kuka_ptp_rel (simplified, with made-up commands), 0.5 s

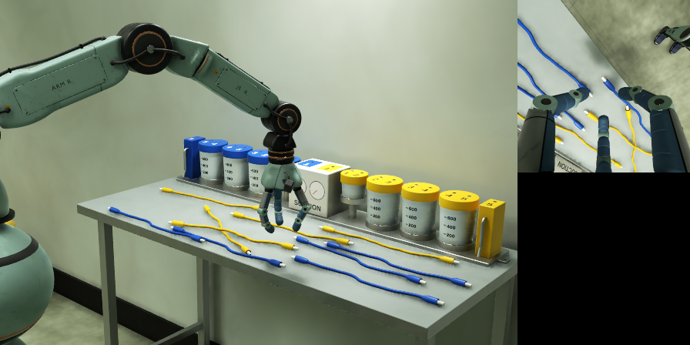R joints 48 59 62 2 55 -136, 423 -497 108, -2 -3 -100, 6 100 -3, 50, tips 0 -33 147, 29 16 146, -29 16 146. Torso joints 315. Base. Camera -1105 -928 676, 92 29 -27, 31 -95 0

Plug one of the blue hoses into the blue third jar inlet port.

PTP_REL {A1 -0.81, A2 6.38, A3 -9.29, A4 -0.52, A5 2.89, A6 1.68}
GRIP(50.9)
